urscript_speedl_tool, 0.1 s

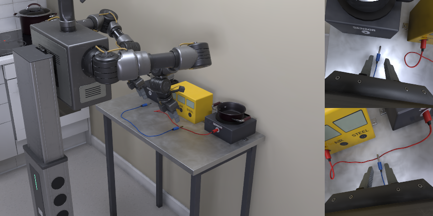R 60 996 1859, 33 92 21, 53 0 -85, 32. L -103 995 2112, 33 92 21, 53 0 -85, 32. Base. Camera 1063, 0 45 89, 100 0 0

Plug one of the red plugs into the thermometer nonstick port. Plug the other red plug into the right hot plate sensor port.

speedl(in_tool([-0.046, -0.002, 0.112, -0.01, 0.04, -0.05]), a=5) # right
rq_move(185) # right
speedl(in_tool([-0.044, 0.004, 0.110, 0.00, 0.00, 0.00]), a=5) # left
rq_move(188) # left
set_base([0.000, 0.000, 0.00])
